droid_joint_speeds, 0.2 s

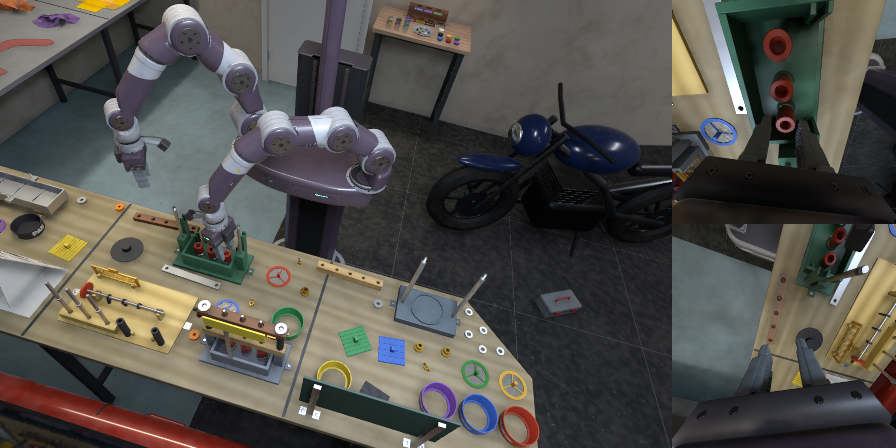R joints 50 13 18 112 0 39 12, 276 -444 256, -2 2 -100, 88 48 -1, 36. L joints -57 53 21 70 -9 41 139, 332 -180 84, 4 14 -99, -97 26 0, 35. Torso joints 718. Base. Camera 976 208 1132, -64 -6 -77, -25 96 13

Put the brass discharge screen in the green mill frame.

[-0.11, 0.20, 0.00, -0.18, -0.01, 0.05, -0.61, 0.62, 0.17, 0.00, -0.11, -0.10, 0.06, 0.16, -0.17, 0.62, 0.000, 0.000, 0.000, 0.00]
